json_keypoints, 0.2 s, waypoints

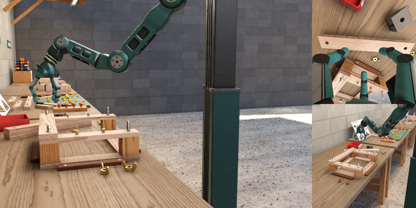R 616 -63 150, 0 0 -100, -93 -37 0, 85, tips 0 -51 152, 44 25 152, -44 25 153. Base. Camera 173 1365 306, -2 -99 -13, -100 2 0
{"arm": {"points": [615.5, -63.1, 270.2, 664.3, -43.6, 150.3, 566.9, -82.2, 150.1], "thumb": [0.0, -50.8, 152.3], "index": [43.9, 25.4, 152.3], "middle": [-43.7, 25.2, 152.6]}, "base": [0.0, 0.0, 0.000]}

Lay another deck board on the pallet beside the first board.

{"arm": {"points": [620.3, -81.9, 246.3, 670.0, -65.3, 126.3, 570.6, -98.1, 126.2], "thumb": [0.0, -50.7, 152.3], "index": [43.9, 26.0, 152.4], "middle": [-43.5, 25.1, 152.5]}, "base": [0.2, 0.0, 0.000]}
